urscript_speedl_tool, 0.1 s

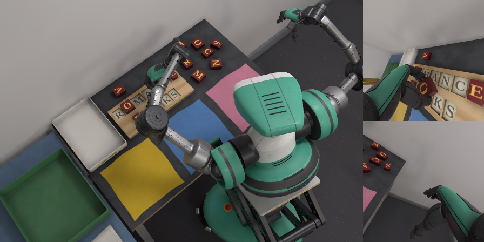R 406 1341 1078, 0 100 0, -47 0 88, 96, tips 15 -12 123, 21 106 124, 4 106 125, -13 107 122, -28 104 102. L -152 1428 866, 1 98 -22, 100 -1 2, 41, tips 15 -18 125, 23 -74 125, 7 -74 125, -11 -43 56, -22 -42 51. Base. Camera 1520, -3 90 44, 100 4 0

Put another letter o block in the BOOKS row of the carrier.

speedl(in_tool([0.000, 0.000, 0.000, 0.00, 0.00, 0.00]), a=5) # right
rq_move(0) # right
set_thumb([0.000, 0.000, 0.000]) # right
set_index([0.000, 0.000, 0.000]) # right
set_middle([0.000, 0.000, 0.000]) # right
set_ring([0.000, 0.000, 0.000]) # right
set_little([0.000, 0.000, 0.000]) # right
speedl(in_tool([-0.052, -0.013, 0.020, -0.14, -0.02, -0.65]), a=5) # left
rq_move(186) # left
set_thumb([0.000, 0.000, 0.000]) # left
set_index([0.000, 0.000, 0.000]) # left
set_middle([0.000, 0.000, 0.000]) # left
set_ring([0.000, 0.000, 0.000]) # left
set_little([0.000, 0.000, 0.000]) # left
set_base([0.000, 0.000, 0.00])
